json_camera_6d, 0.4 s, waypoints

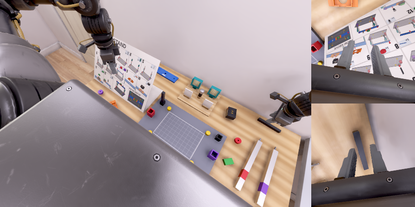R 576 74 647, 14 36 92, 65 -74 18, 28. L -195 -166 609, 0 51 86, -23 -84 50, 34. Base. Camera 633, 0 -51 -86
{"right": {"position": [0.576, 0.074, 0.647], "rotation": [-0.747, -0.573, 0.338, 0.650, -0.737, 0.185], "gripper": 0.028}, "left": {"position": [-0.195, -0.166, 0.609], "rotation": [-0.974, 0.193, -0.118, -0.227, -0.835, 0.501], "gripper": 0.034}, "base": [0.000, 0.000, 0.000]}

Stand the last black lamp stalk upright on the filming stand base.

{"right": {"position": [0.575, 0.095, 0.681], "rotation": [-0.747, -0.571, 0.340, 0.650, -0.737, 0.189], "gripper": 0.028}, "left": {"position": [-0.195, -0.166, 0.609], "rotation": [-0.974, 0.193, -0.118, -0.227, -0.835, 0.501], "gripper": 0.034}, "base": [0.000, 0.000, 0.000]}
